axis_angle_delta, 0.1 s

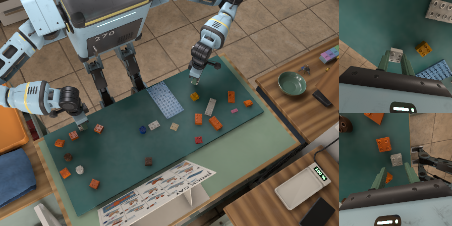R 335 -296 866, 0 1 -100, -100 -5 0, 49. L 383 275 853, 0 1 -100, 58 -81 -1, 30. Base. Camera 981 -294 2019, -38 27 -88, 51 86 4

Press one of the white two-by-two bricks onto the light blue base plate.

right position: 0.0 0.0 -0.1; rotation: 0.45 0.87 0.18 0.1
left position: 0.4 -5.7 0.5; rotation: 0.00 0.01 -1.00 10.8; gripper: 1.9
base: 0.0 0.0 0.0
